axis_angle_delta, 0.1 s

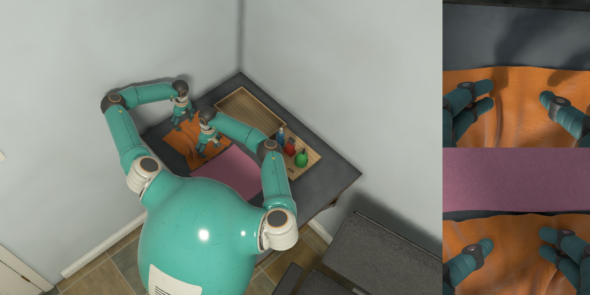R 430 189 32, -2 1 -100, -90 43 2, 52, tips 0 -35 145, 12 34 146, -12 34 147. L 513 354 32, -2 1 -100, 90 -43 -2, 52, tips 0 35 146, 12 -34 147, -12 -34 147. Base. Camera -445 -296 1550, 50 24 -83, 41 -91 -2

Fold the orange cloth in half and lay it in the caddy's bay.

right position: 0.0 0.1 -1.3; rotation: 0.74 -0.65 0.18 0.1; gripper: 5.2; index: 0.0 0.1 0.0; middle: 0.0 0.0 0.0
left position: 0.0 0.0 -1.2; rotation: 0.10 -0.99 0.02 0.2; gripper: 5.2; thumb: 0.0 0.0 0.0; index: 0.0 0.0 0.0; middle: 0.0 0.0 0.0
base: 0.0 0.0 0.0
